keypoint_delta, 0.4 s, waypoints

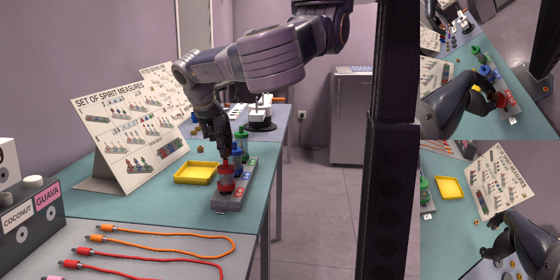R 52 263 1414, 0 100 -1, -93 0 -36, 52, tips 15 13 124, 24 80 125, 7 81 125, -10 40 66, -22 39 60. L 24 308 944, 13 97 -19, -25 -15 -96, 14, tips 15 -31 124, 24 -60 125, 6 -60 125, -10 -42 56, -22 -41 51. Base. Camera 447, -1 28 96, 100 4 0

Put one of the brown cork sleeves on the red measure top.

R500500500t500500500i500500500m500500500r500500500l500500500 L500503500503503514496498487t502485495i499509497m500507497r500500501l500500500 B500500500
